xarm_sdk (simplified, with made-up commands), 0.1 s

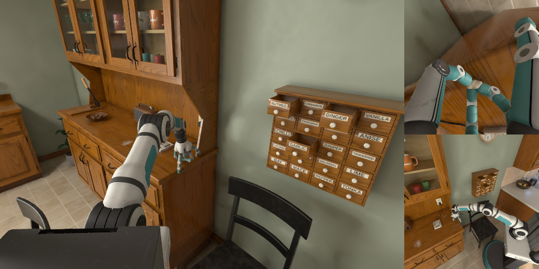R 808 -133 14, 15 -13 -98, 64 77 0, 9, tips 0 -13 132, 97 -32 141, 9 12 132, -6 8 132, -95 -31 142. Camera -329 -195 709, 91 -3 -42, -3 -100 0
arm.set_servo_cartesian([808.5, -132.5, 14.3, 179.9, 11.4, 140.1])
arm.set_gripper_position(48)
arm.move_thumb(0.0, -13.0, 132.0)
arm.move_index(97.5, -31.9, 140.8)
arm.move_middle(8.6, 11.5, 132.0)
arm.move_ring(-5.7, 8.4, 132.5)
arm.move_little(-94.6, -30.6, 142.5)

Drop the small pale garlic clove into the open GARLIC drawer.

arm.set_servo_cartesian([800.7, -124.3, 29.3, 180.0, 12.1, 140.1])
arm.set_gripper_position(0)
arm.move_thumb(0.0, -10.0, 130.5)
arm.move_index(93.7, -30.1, 143.0)
arm.move_middle(7.2, 8.7, 130.5)
arm.move_ring(-5.0, 7.1, 131.3)
arm.move_little(-93.8, -30.2, 143.0)
